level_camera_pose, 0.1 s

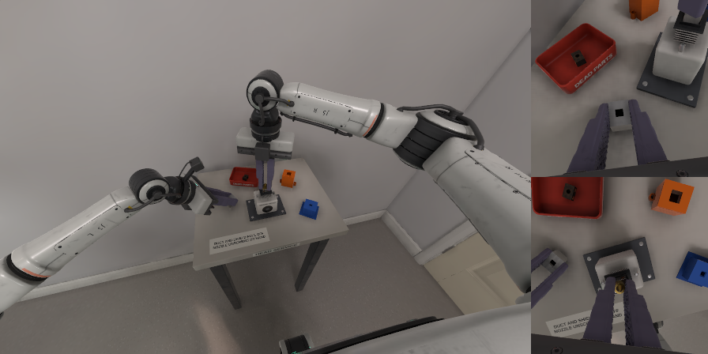R 0 376 357, 0 100 -1, 98 0 -19, 12. L -118 466 375, 49 74 46, 68 0 -73, 25. Base. Camera 1270, 0 70 72, 100 0 0
R500594339500600499598500481012 L471617344549574546568500427025 B500500500

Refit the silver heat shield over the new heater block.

R500594339500600500585500448026 L470616344549574546568500427016
